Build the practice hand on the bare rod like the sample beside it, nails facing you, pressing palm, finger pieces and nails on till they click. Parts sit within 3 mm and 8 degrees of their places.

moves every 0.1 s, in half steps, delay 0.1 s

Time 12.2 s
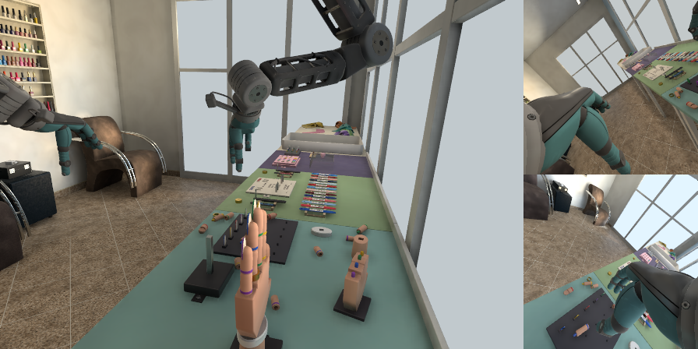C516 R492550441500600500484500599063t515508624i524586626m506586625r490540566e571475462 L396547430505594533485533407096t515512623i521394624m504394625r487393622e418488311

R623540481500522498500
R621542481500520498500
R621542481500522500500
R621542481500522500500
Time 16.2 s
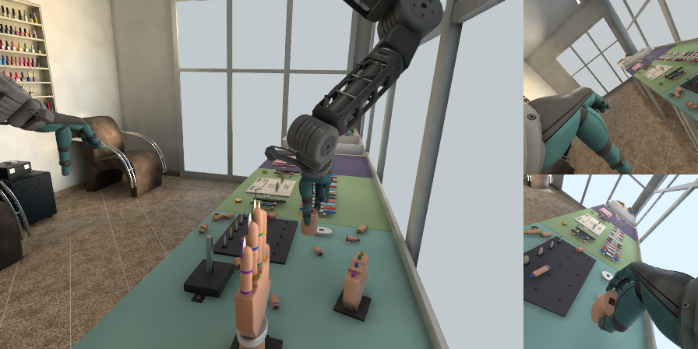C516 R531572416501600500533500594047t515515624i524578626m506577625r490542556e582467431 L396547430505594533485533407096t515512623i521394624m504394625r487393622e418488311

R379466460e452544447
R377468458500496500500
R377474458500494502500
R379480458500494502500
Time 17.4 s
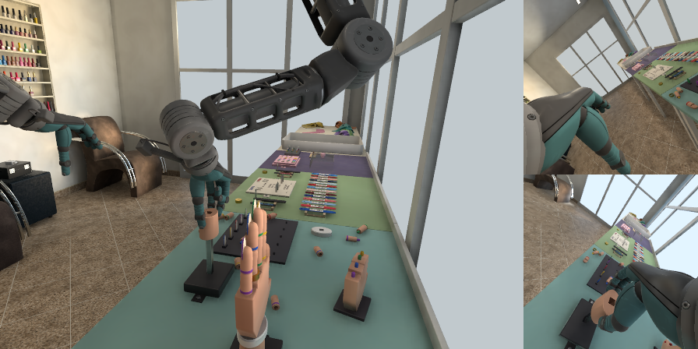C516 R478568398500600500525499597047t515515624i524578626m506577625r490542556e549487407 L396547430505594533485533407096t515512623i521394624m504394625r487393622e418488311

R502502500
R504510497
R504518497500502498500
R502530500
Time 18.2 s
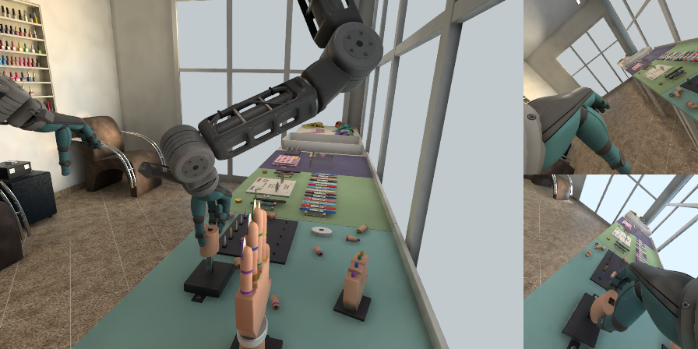C516 R478579398501600500525499597047t517515624i524578626m506577625r490543556e545489406 L396547430505594533485533407096t515512623i521394624m504394625r487393622e418488311

R502556500
R502546500
R502534500
R502518500
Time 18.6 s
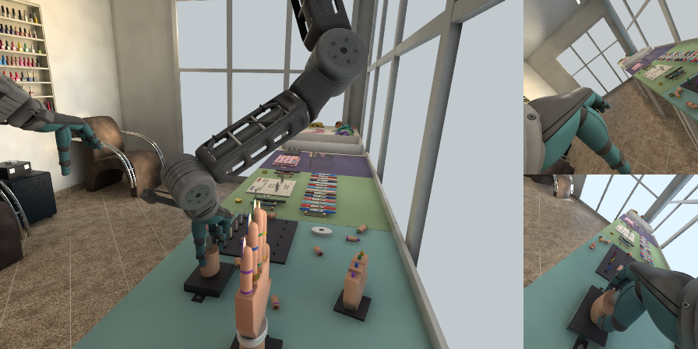C516 R478590398501600500525499597047t517515624i524578626m506577625r490543556e539491407 L396547430505594533485533407096t515512623i521394624m504394625r487393622e418488311

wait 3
Rt500513498i499493499m500494498
R502500500t500499500i500499500m500499500
R502498500t500498500i500502500m500502500
R502492500t500499500i500501500m500501500
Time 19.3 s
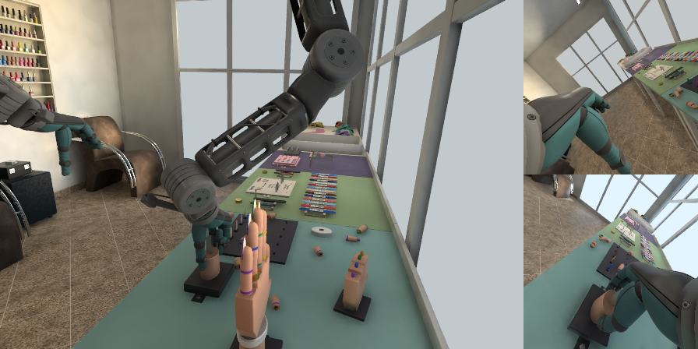C516 R479591398501600500525500597050t517513624i525578626m506578625r490543556e538492407 L396547430505594533485533407096t515512623i521394624m504394625r487393622e418488311

R502466498t500498500i500503500m500503500
R505438503t500498500i500503500m500503500e538488504
R527426521t500498500i500503500e565482519
R556432543t499499500i499501500m500502500r500499504e587474533
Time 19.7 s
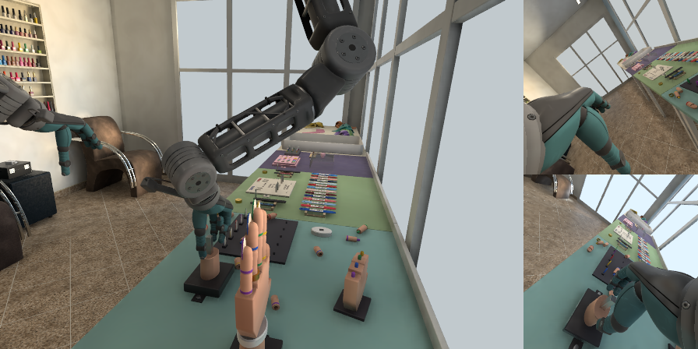C516 R480582399501600500526500597055t517511624i525582626m506581625r490543556e542490407 L396547430505594533485533407096t515512623i521394624m504394625r487393622e418488311

R585458566502498500500t499500500r500498506e595468552
R600486579t499501500r500497507e592464567
R605504584500498502500t499501500r500499505
R605512584t499501500r500500504
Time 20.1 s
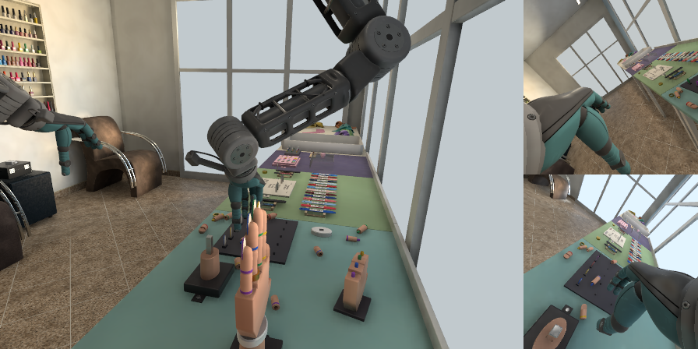C516 R498575413501600500524500597056t516511624i524583626m506582625r490540563e562483418 L396547430505594533485533407096t515512623i521394624m504394625r487393622e418488311

R605516584500498500500
R605520582r500500502e555456576
R605524582e545456577
R605526582500498500500e535456572
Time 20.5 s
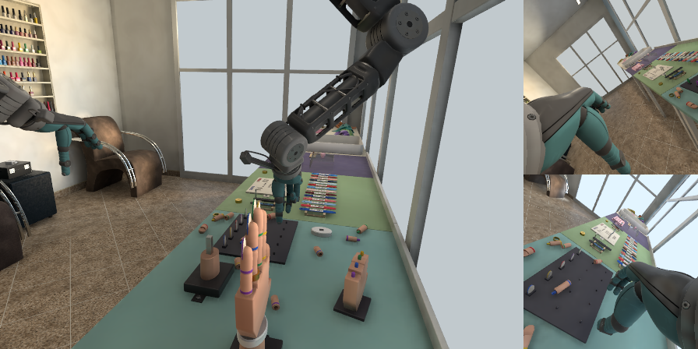C516 R521579432500600500523500597056t515511624i524582626m506582625r490541566e577473434 L396547430505594533485533407096t515512623i521394624m504394625r487393622e418488311

R605530580e528458564
R603534581502498500500e518466558
R596542578
R588548570500498500500
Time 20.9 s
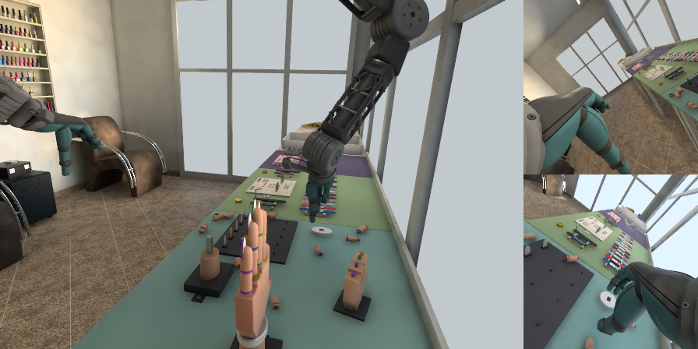C516 R544586449500600500521500598056t515511624i524582626m506582625r490540566e583465448 L396547430505594533485533407096t515512623i521394624m504394625r487393622e418488311

R563552546
R534550526
R510532510
R503510504
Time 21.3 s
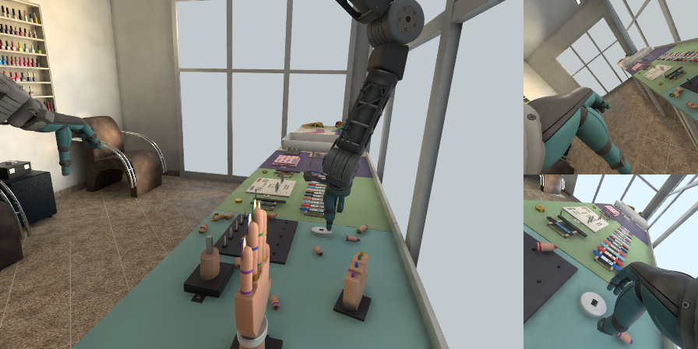C516 R555597459500600500521500598056t515511624i524582626m506582625r490541566e582466451 L396547430505594533485533407096t515512623i521394624m504394625r487393622e418488311

hold
hold
hold
hold
R486510501
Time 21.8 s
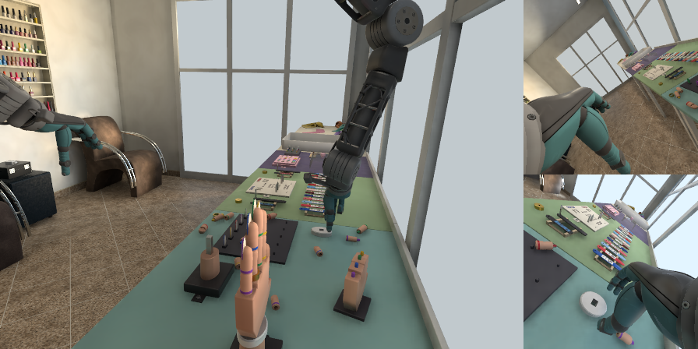C516 R556597459500600500521500598056t515511624i524582626m506582625r490541566e581467451 L396547430505594533485533407096t515512623i521394624m504394625r487393622e418488311

R472522504
R472530504
R484530503t500505500i500495500m500495500
R494520501
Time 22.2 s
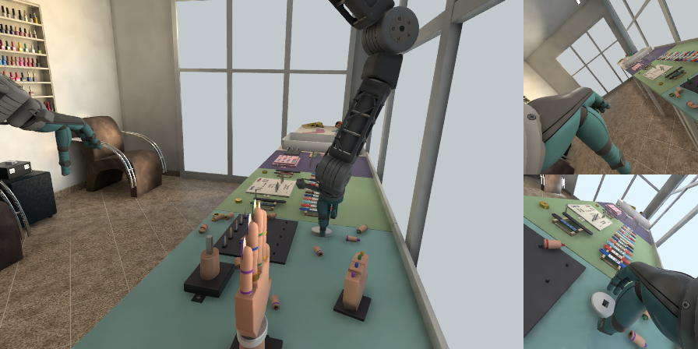C516 R551602459500600500521500598056t515511624i524582626m506582625r490541566e579471449 L396547430505594533485533407096t515512623i521394624m504394625r487393622e418488311

R498510500t500505500i500495500m500495500
Rt500504500i500495500m500495500
R500500500498500502500t500504500i500494500m500495500
R500500500t500504500i500494500m500495500
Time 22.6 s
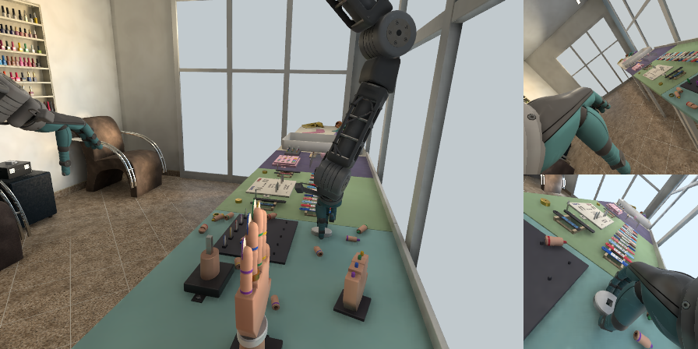C516 R551604460500600500521500598043t515517625i524576626m506575625r490541566e577473448 L396547430505594533485533407096t515512623i521394624m504394625r487393622e418488311

R500500500500500500500t500504500i500494500m501495500
Rt500501500i500498500m500499500
Rt501511498i499495499m500496499r500500498
R500496500500498500500t501521495i499491497m500492497r500500497
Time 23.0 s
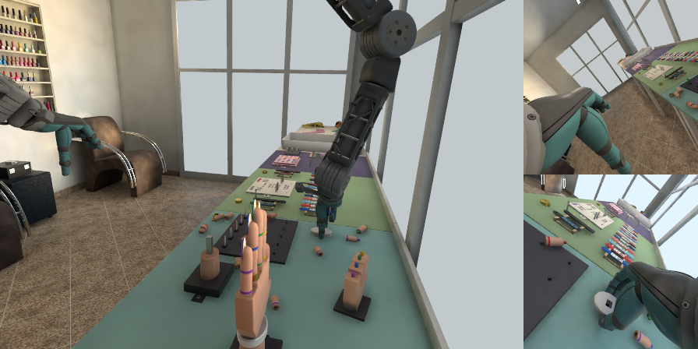C516 R551604459499600500521500598040t515517625i524573626m506572626r490541566e577473448 L396547430505594533485533407096t515512623i521394624m504394625r487393622e418488311

R495476495500490500500t502526493i499488497m500489496
R485452487500480500500t502524494r500500497e522468526
R460440465500466500500t502525494i498486497m499487496r500500497
R433436444500454500500
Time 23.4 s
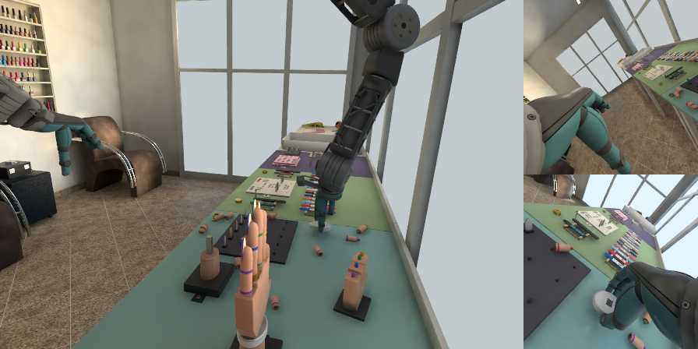C516 R548597457500600500510500600037t515520624i524573625m506572625r490541562e580469451 L396547430505594533485533407096t515512623i521394624m504394625r487393622e418488311

R417440427500448500500r500500497
R411446425500448500500
R406452421500450502500
R404456420500450502500r500501497e492512493
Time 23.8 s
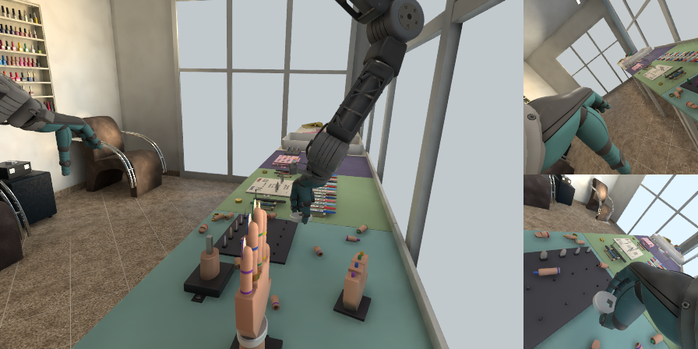C516 R530584442500600500472500596037t515520624i524572625m505571625r490541559e582465452 L396547430505594533485533407096t515512623i521394624m504394625r487393622e418488311

R404458420500450500500e488518492
R402462420500452500500e485524487
R403466416498450500500r500501499
R403468418498448502500
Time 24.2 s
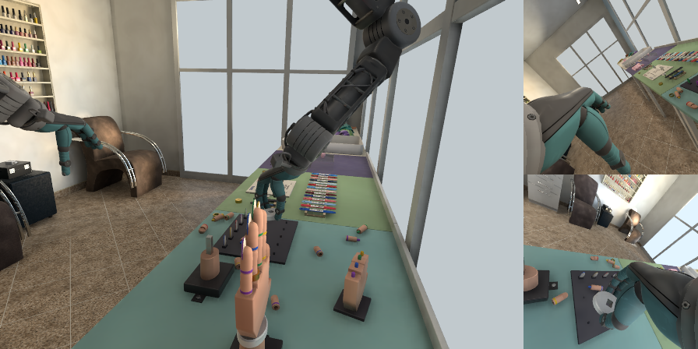C516 R508575424500600500439500579037t515520624i524572625m505571625r490542557e580469449 L396547430505594533485533407096t515512623i521394624m504394625r487393622e418488311

R401472418500448502500
R403478418500446500500
R408490423498444500500e457544489
R423504436498446500500e453544500
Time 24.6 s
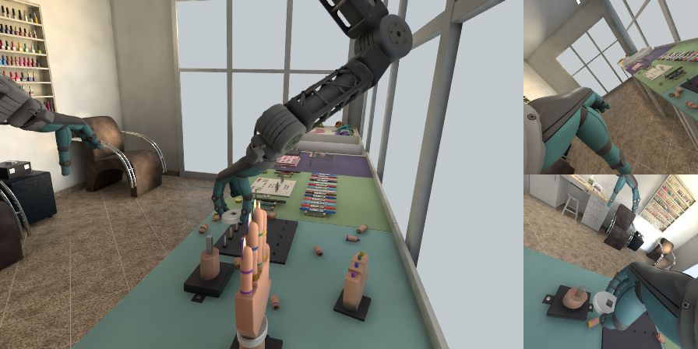C516 R487570406500600500413500548037t515520624i524572625m505571625r490542556e574477444 L396547430505594533485533407096t515512623i521394624m504394625r487393622e418488311

R451522461500460500500
R480532482500476500500
R497522496
R500508502
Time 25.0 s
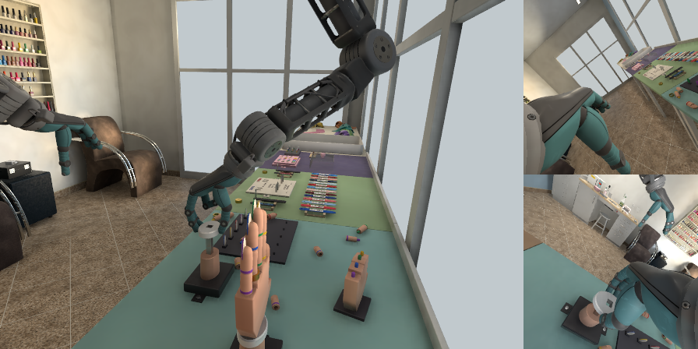C516 R478574398500600501403500524037t515520624i524572625m505571625r490542556e566484444 L396547430505594533485533407096t515512623i521394624m504394625r487393622e418488311

R502502502498500500500
hold
hold
R498510500500500498500
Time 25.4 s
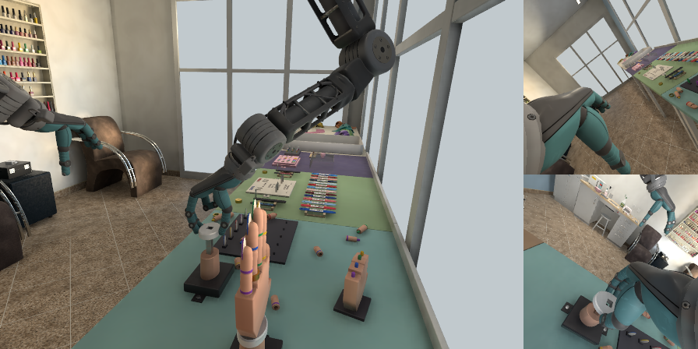C516 R478575398499600500403500524037t515520624i524572625m505571625r490542556e565484444 L396547430505594533485533407096t515512623i521394624m504394625r487393622e418488311

R498522502
R498534502500498498500
R500542500
R500542500500500500500
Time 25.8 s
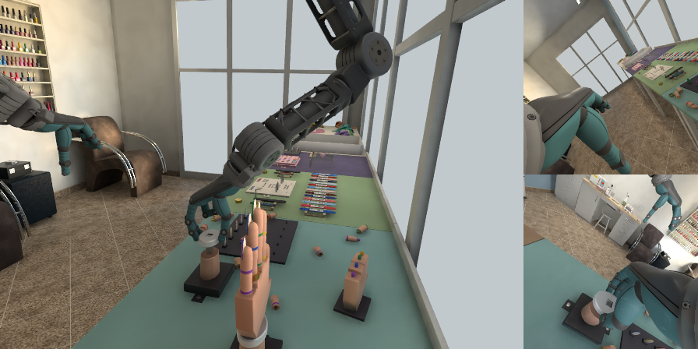C516 R478580399501600500403501523037t515520624i524572625m505571625r490542556e564486444 L396547430505594533485533407096t515512623i521394624m504394625r487393622e418488311

R502534500
R502518500
hold
hold
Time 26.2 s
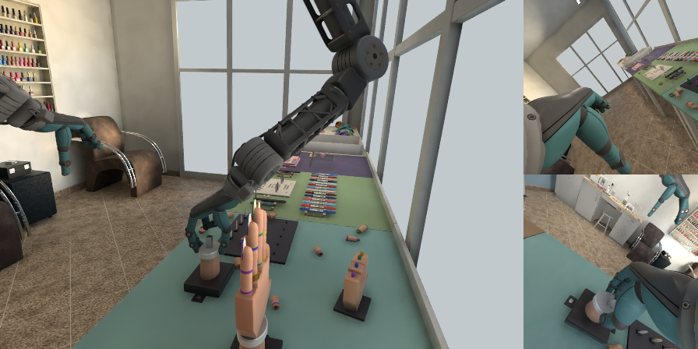C516 R478586399501600500403501523037t515520624i524572625m505572625r490542556e561488442 L396547430505594533485533407096t515512623i521394624m504394625r487393622e418488311

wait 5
R502498500t501513498i499493499m500494498
Rt500499500i500499500m500499500
R502498500t500498500i500502500m500502500
R502492500t500499500i500501500m500501500
R502468500
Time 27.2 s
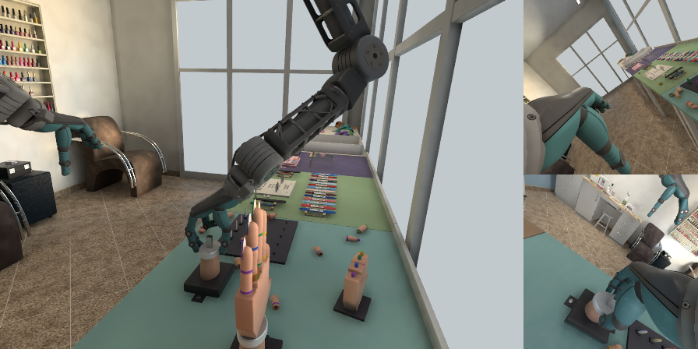C516 R478586399501600500403501523041t515518624i524574626m505574626r490542556e561488442 L396547430505594533485533407096t515512623i521394624m504394625r487393622e418488311

R502442498502498498500
R509436494512484487500e514488518
R519444492522466477500t500501500r500499504
R531458490524454470500m501500500r500499505
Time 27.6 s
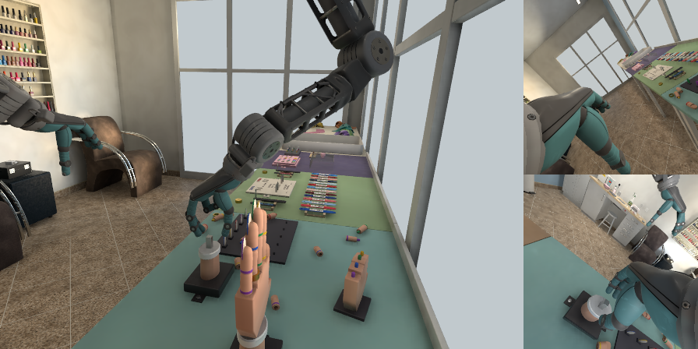C516 R480574398507600506401506515041t515518624i524574626m505573625r490542556e564485444 L396547430505594533485533407096t515512623i521394624m504394625r487393622e418488311

R546472484524448466500t500501500r500499506
R555480480523444465500t500501500r500499505
R559484480519442465500r500499505
R561486481515442466500
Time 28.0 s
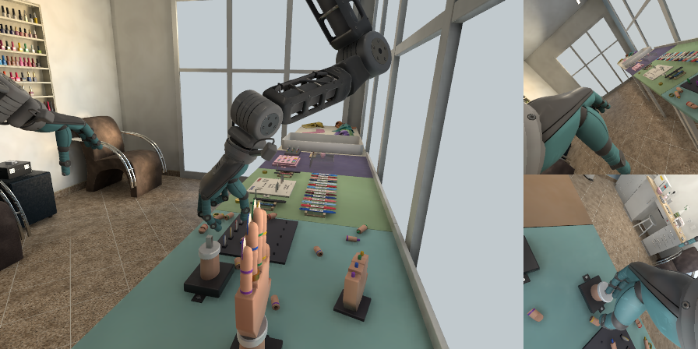C516 R491568395524593529407531480039t515519624i524574626m506573625r490541563e564485446 L396547430505594533485533407096t515512623i521394624m504394625r487393622e418488311

R566490482512440467500
R567492480506438468500e493504514
R569492479504438469500e493504516
R568494484500438471500
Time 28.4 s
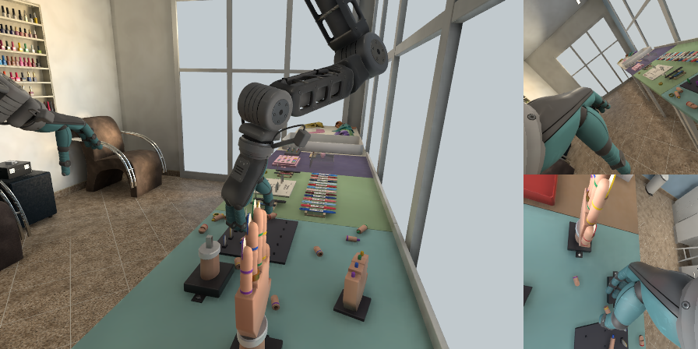C516 R506565392527583548435553445039t515519624i524574626m506573625r490540566e563486448 L396547430505594533485533407096t515512623i521394624m504394625r487393622e418488311

R570496481496438472500
R568498484492438473500
R568498484488438474500
R569498488485438475500
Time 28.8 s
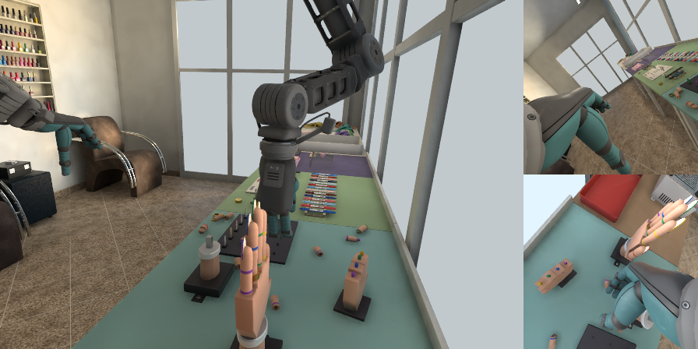C516 R520564388519580556479559422039t515519624i524574626m506573625r490540566e562486451 L396547430505594533485533407096t515512623i521394624m504394625r487393622e418488311

R567500488481438477500
R565502487477438480500
R565504489474440481500
R562504491472440481500
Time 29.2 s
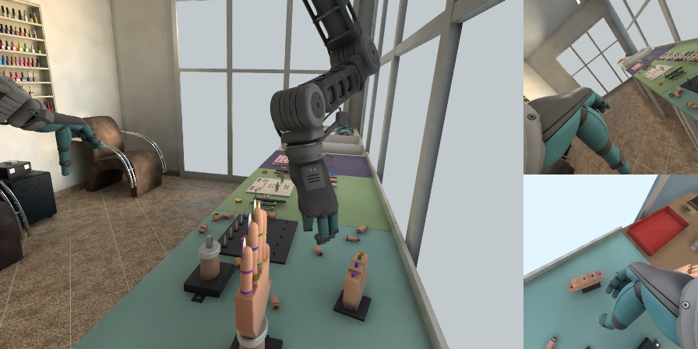C516 R535564385506586550527547416039t515519624i524574626m506573625r490540566e562485455 L396547430505594533485533407096t515512623i521394624m504394625r487393622e418488311

R558506492468442484500
R554510493464444485500
R552514495463444487500e478506531
R542518497461446490500
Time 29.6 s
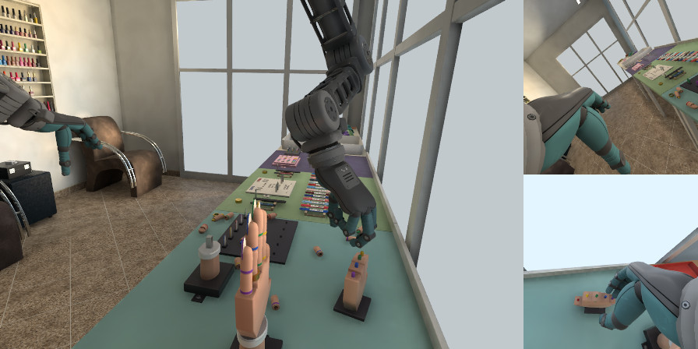C516 R547567382499596528566521428039t515519624i524574626m506573625r490540566e560485461 L396547430505594533485533407096t515512623i521394624m504394625r487393622e418488311

R532522497461452492500
R518528500470466494500
R509530502479478496500
R502518500
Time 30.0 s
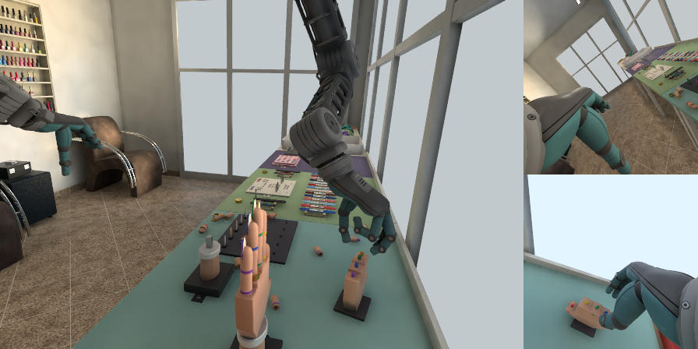C516 R553572381499600503586502450039t515519624i524574626m506573625r490540566e554487466 L396547430505594533485533407096t515512623i521394624m504394625r487393622e418488311

hold
R500500498
R498500500500500500500
R500504502
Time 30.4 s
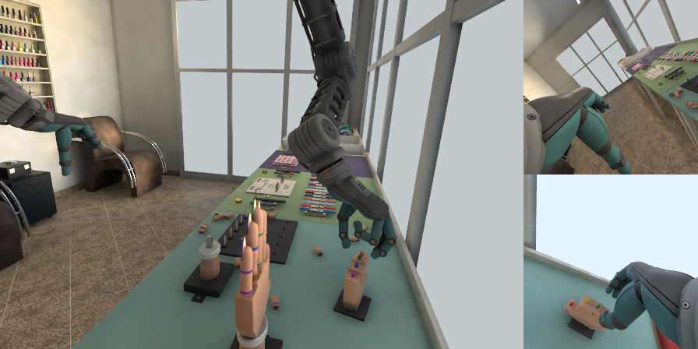C516 R553574381500600500588500452039t515519624i524574626m506573625r490540566e553488466 L396547430505594533485533407096t515512623i521394624m504394625r487393622e418488311

R501524504
R499544504
R496550503498500500500
R498544500t500505500i500494500m500495500
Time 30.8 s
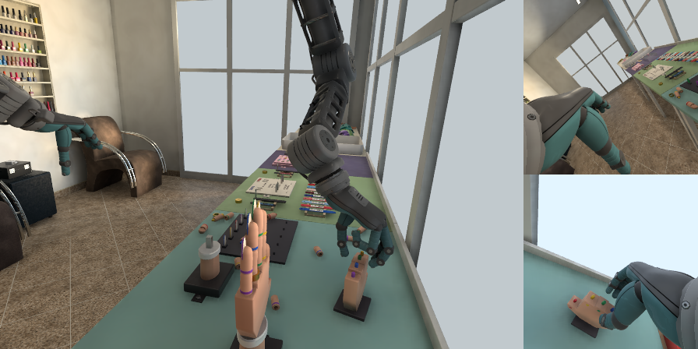C516 R553580382500600500588500452039t515519624i524574626m506573625r490540566e551489465 L396547430505594533485533407096t515512623i521394624m504394625r487393622e418488311

R500528502
R500510500t500505500i500494500m500495500
R500502500t500505500i500494500m500495500
Rt500504500i500494500m500495500
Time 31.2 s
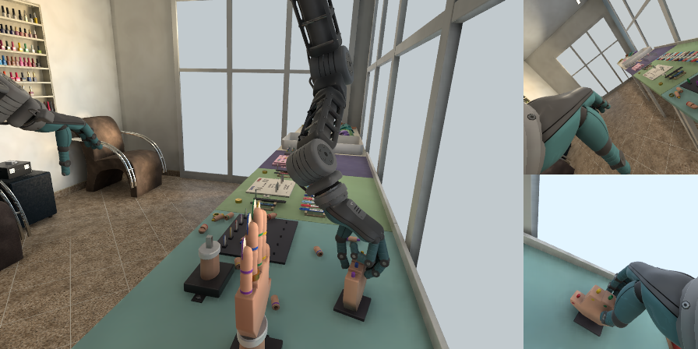C516 R553585382500600499588500452028t516524625i524568626m506568625r490540566e549490463 L396547430505594533485533407096t515512623i521394624m504394625r487393622e418488311

Rt499504500i500494500m500495500
Rt499502500i500498500m500494500
Rt500504499i499496499m500498499
Rt501514496i499493497m500495497r500500498
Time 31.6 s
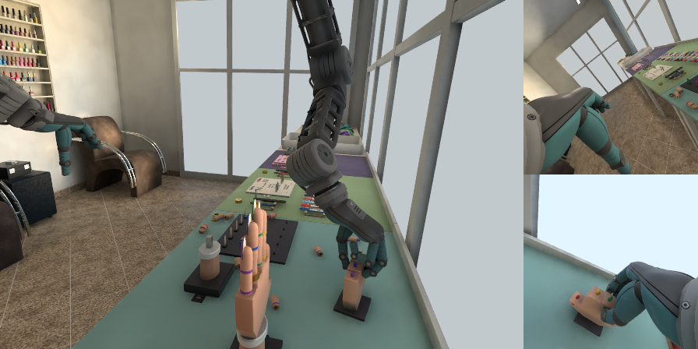C516 R553585382500600499588500452022t515526625i524564626m506563626r490540566e549490463 L396547430505594533485533407096t515512623i521394624m504394625r487393622e418488311

Rt502523492i498489496m499491495r500500497
Rt503525491i498488496m499489495
Ri498487496r500500497
R498500500r500500497
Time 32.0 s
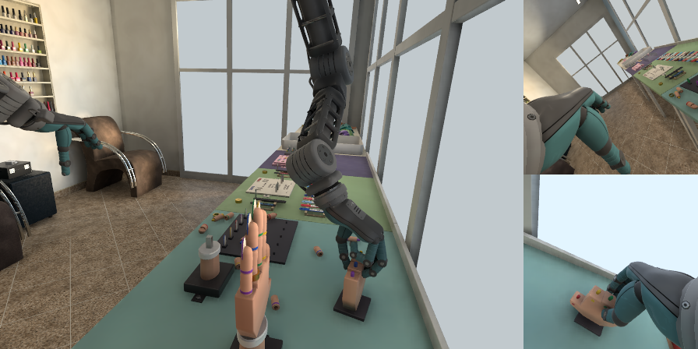C516 R553585382500600500588500452019t515529624i523563626m506563625r490540563e549491463 L396547430505594533485533407096t515512623i521394624m504394625r487393622e418488311

hold
Rr500501497
hold
hold
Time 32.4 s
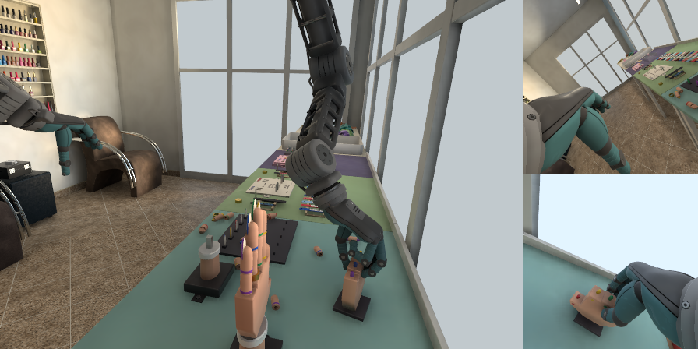C516 R553585382500600499588500452019t515529624i524563626m506563625r490541559e549491463 L396547430505594533485533407096t515512623i521394624m504394625r487393622e418488311

R500474500t504531488i497482494m500485494r500501498
R494448501500498500500t504533487i497481493m500484493r500501498
R471436506500494500500t504533486r500501498
R440432515502492500500r500501498
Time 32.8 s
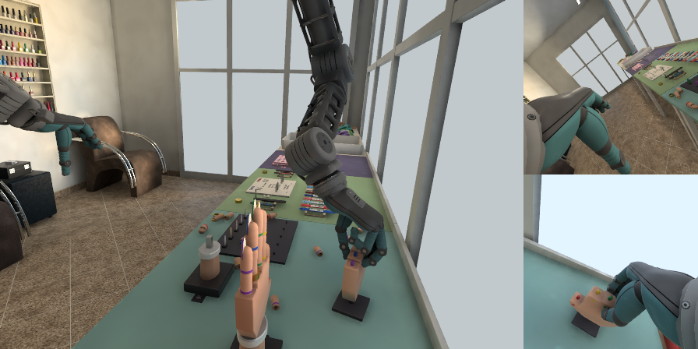C516 R552578382500600499588500453019t515529624i523563626m507563625r490542557e551489465 L396547430505594533485533407096t515512623i521394624m504394625r487393622e418488311

R410434519502490500500
R392440522500490500500
R383448524500490500500
R381452527500490500500
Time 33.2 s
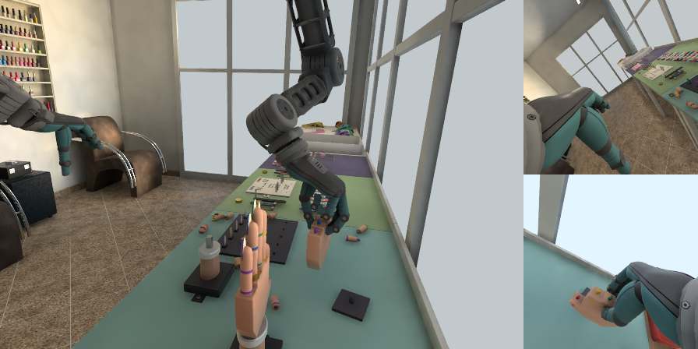C516 R531564387500600500591500460018t515529624i523563626m507563625r490543555e545490469 L396547430505594533485533407096t515512623i521394624m504394625r487393622e418488311

R379458527500490500500
R377462528502490500500
R375468526502490500500
R377474526500488500500
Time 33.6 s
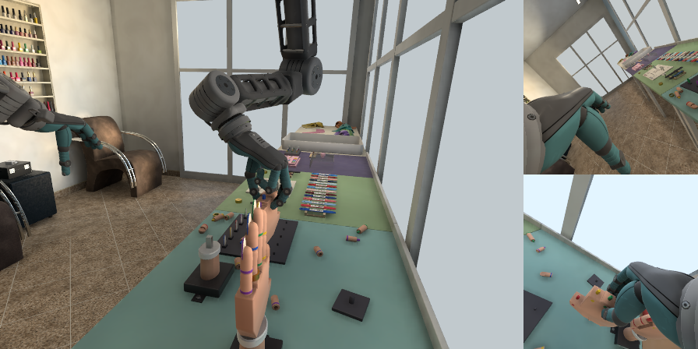C516 R504555393500600500594500467018t515529624i523563626m507563625r490543555e530495470 L396547430505594533485533407096t515512623i521394624m504394625r487393622e418488311

R383488526500488500500
R397502524500490500500e417502495
R431522514502492500500e431496502
R469534507e459496500
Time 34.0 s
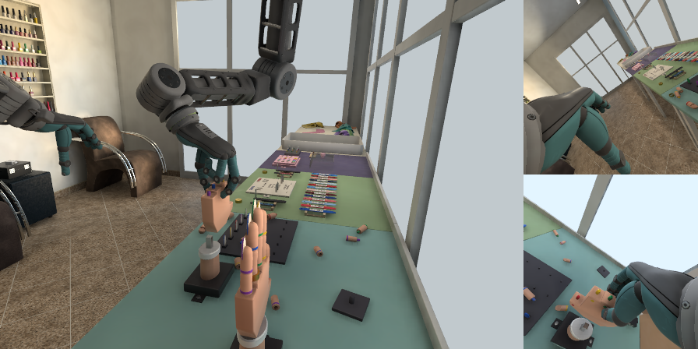C516 R480553398500600500597500475018t515529624i523563626m507563625r490543555e511496469 L396547430505594533485533407096t515512623i521394624m504394625r487393622e418488311

R492524502500498500500
hold
hold
hold
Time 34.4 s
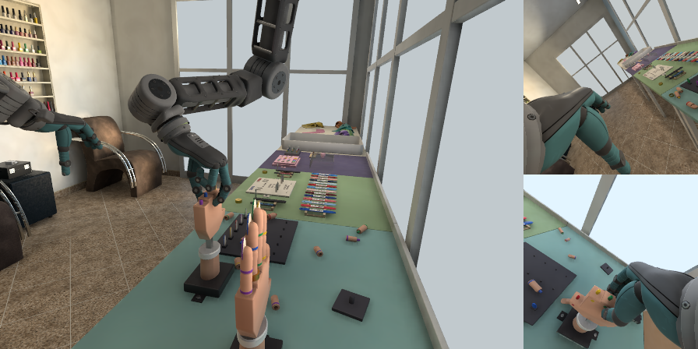C516 R478558398500600500597500476018t515529624i523563626m507563625r490543555e506496469 L396547430505594533485533407096t515512623i521394624m504394625r487393622e418488311

R502506500502502502500
R502514500502504502500
R502522500502502500500
R500526500
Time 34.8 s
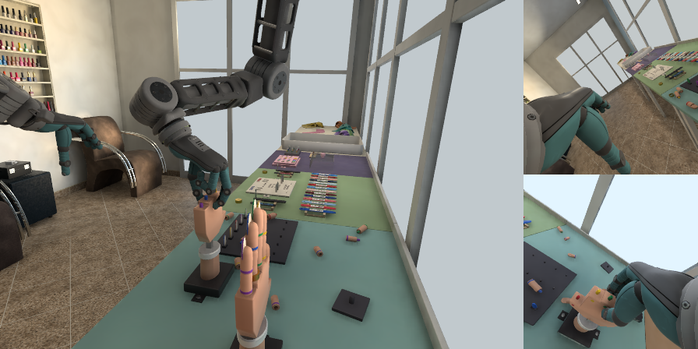C516 R479560398500600501597500475018t515529624i523563626m507563625r490543555e506496469 L396547430505594533485533407096t515512623i521394624m504394625r487393622e418488311

R500526498t505533486m498484492
R500524500
R500518502
R500512502
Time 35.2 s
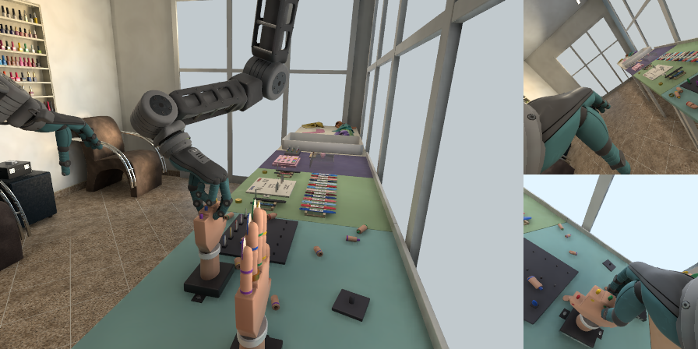C516 R478565398500600502597500475018t516529624i523563626m506563625r490543555e506497467 L396547430505594533485533407096t515512623i521394624m504394625r487393622e418488311

R503516504
R501520506
R502522508t503534485m499485493
R502524510
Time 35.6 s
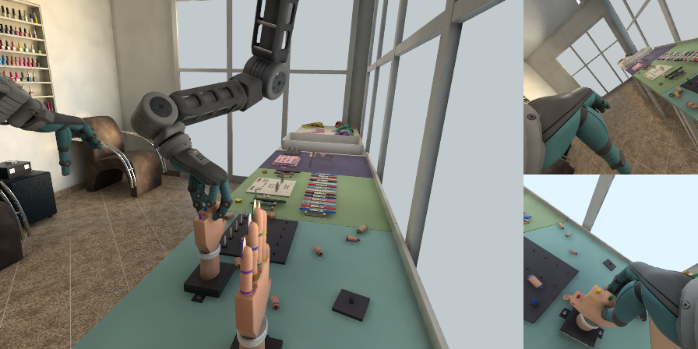C516 R478566398500600501597500475018t516529624i523562625m506562624r490543555e506496467 L396547430505594533485533407096t515512623i521394624m504394625r487393622e418488311

hold
R502524508
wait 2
R501512504502498500500
R500502502
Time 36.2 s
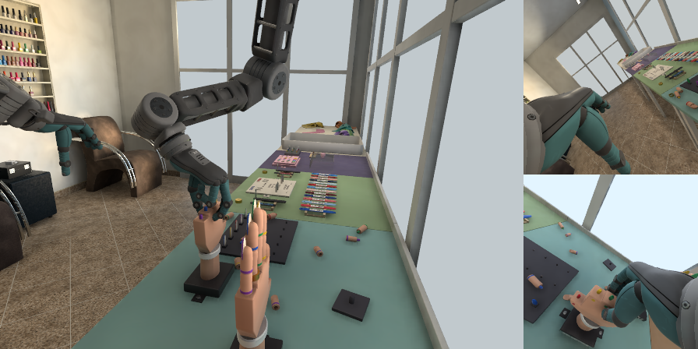C516 R478566398500600501597500475018t515529624i523562625m506562624r490543555e506496468 L396547430505594533485533407096t515512623i521394624m504394625r487393622e418488311

R500498500500498500500
R500496500500498500500
hold
hold
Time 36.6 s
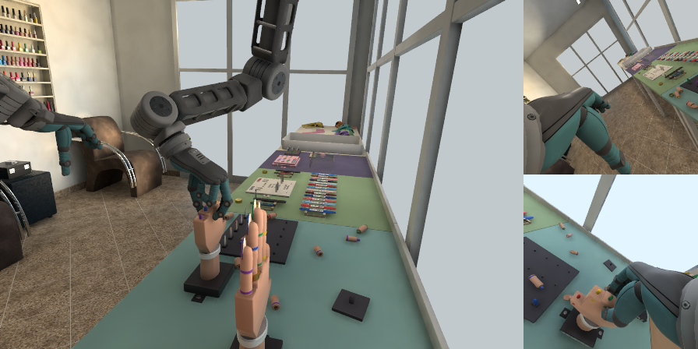C516 R478565398500600501597500476018t515529624i523562626m506562624r490543555e505497467 L396547430505594533485533407096t515512623i521394624m504394625r487393622e418488311

hold
Li501500500r500508501
Li502500500m501500500r500538496
Lm502500500r502563471
Li502500500r502554450
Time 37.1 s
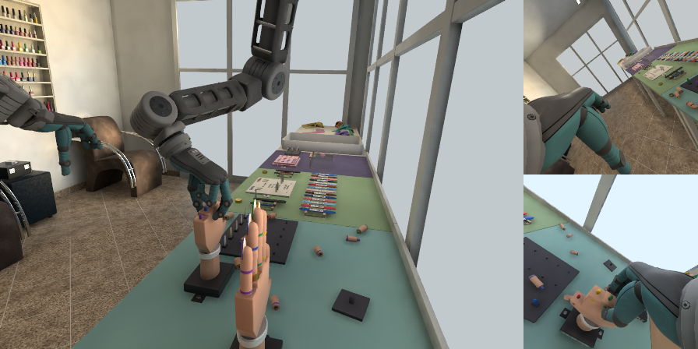C516 R478565398500600501597500476019t515529624i523562626m506562624r490543555e505497467 L396547430505594533485533407096t515512623i522395624m504394625r487406623e418488311

Lr503529453
Lr501505472
Lr500500491
Lr500499496
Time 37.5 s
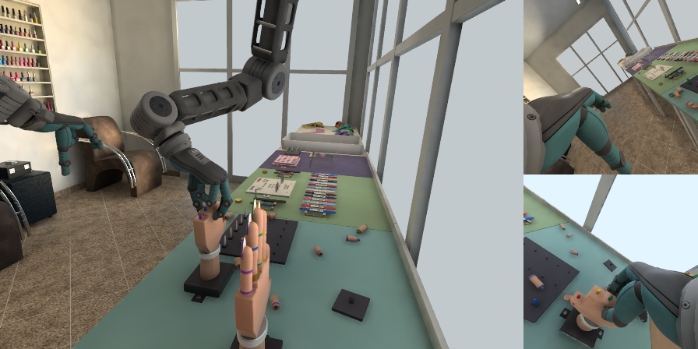C516 R478565398500600501597500476019t515529624i523562626m506562624r490543555e505497467 L396547430505594533485533407096t515512623i524395624m506394625r490461571e418488311

R500500500t502528490i498485495m499487495
R500502500t502524492i499487496m500489496 Lr500500498
R500504500t501512497i500493498m500494498
Rt500501500i500499500m500500499
R500502502t500498500i499502500m500502500
Rt499497500i499504500m500504500
R498492502t500493499i500510499m500509500r500499503
